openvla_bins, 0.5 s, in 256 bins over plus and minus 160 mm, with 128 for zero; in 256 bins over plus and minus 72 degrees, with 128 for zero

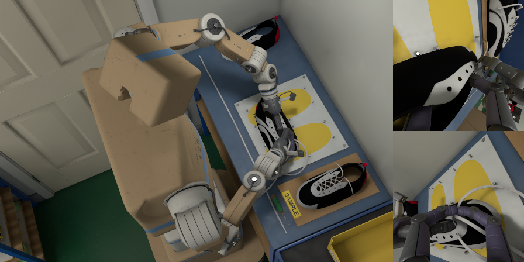R 344 30 1712, 52 -36 77, 18 93 32, 0, tips 0 -8 130, 0 5 131. L 306 8 1751, 30 88 36, 3 37 -93, 20, tips 0 18 146, 0 -18 146. Base. Camera 1660, -12 -41 -90

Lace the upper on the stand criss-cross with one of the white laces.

128 128 128 128 128 128 0 128 128 128 128 128 128 132 132 128 130 138 124 40 128 128 128 128 128 128 128 128 128
